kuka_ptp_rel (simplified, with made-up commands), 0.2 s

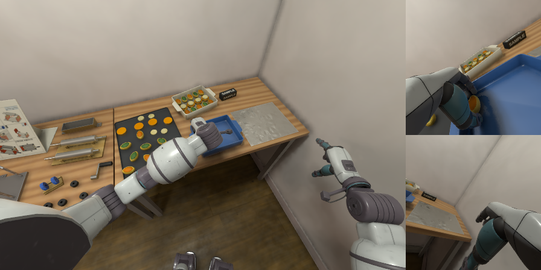R joints -15 27 19 128 26 -35 7, 516 -413 935, 56 -1 -83, 83 -2 56, 86, tips 21 -14 152, 22 130 153, 9 54 93. L joints 31 22 -45 108 -18 -96 75, 632 110 835, 17 11 -98, -82 -54 -20, 54, tips 21 -21 153, 34 -95 155, 9 -96 154. Torso joints 548. Base. Head 9 53. Camera 128 11 1519, 59 9 -80, 15 -99 0

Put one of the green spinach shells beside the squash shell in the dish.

R: PTP_REL {A1 -0.04, A2 -0.03, A3 0.02, A4 0.07, A5 -0.02, A6 -0.01, A7 0.00}
R: GRIP(85.8)
L: PTP_REL {A1 -0.02, A2 0.61, A3 -0.84, A4 1.32, A5 -1.40, A6 -0.09, A7 -0.41}
L: GRIP(54.4)
